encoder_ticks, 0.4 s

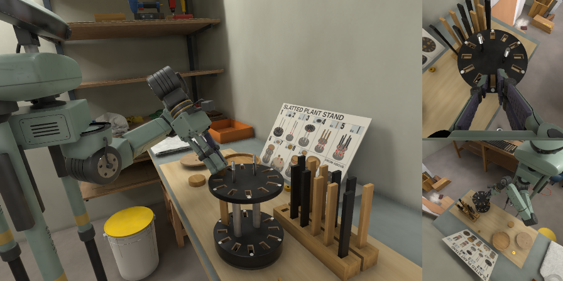R joints -48 90 46 141 81 92 -47, 544 -171 1033, 39 -44 -81, -74 -67 1, 18. Torso joints 611. Base. Camera 398 -700 1272, 23 92 -31, 96 -27 -9
1498,3078,2571,3649,2965,3092,1519,18,611,0,0,2048

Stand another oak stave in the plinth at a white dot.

1505,3099,2549,3626,2942,3100,1520,17,611,0,0,2048
